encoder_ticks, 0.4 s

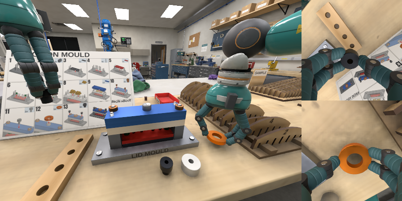R joints 78 51 -72 99 -98 83 -7, 458 -146 883, 0 1 -100, -32 -95 -1, 40, tips 0 -26 145, 12 31 147, -12 32 146. L joints 97 82 -78 123 -76 85 124, 369 252 1031, 0 1 -100, 45 89 1, 16, tips 0 16 145, 12 -17 145, -12 -16 146. Torso joints 485. Base. Head 7 22. Camera 201 11 1080, 92 11 -37, 12 -99 0
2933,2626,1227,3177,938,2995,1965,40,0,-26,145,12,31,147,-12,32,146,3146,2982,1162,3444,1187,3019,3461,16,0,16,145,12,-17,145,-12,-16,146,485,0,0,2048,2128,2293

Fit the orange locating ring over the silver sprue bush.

2965,2642,1249,3191,975,3030,1968,25,0,-13,141,12,20,144,-12,21,144,3146,2981,1162,3444,1187,3019,3461,1,0,-3,136,12,-1,139,-12,2,138,485,0,0,2048,2127,2293
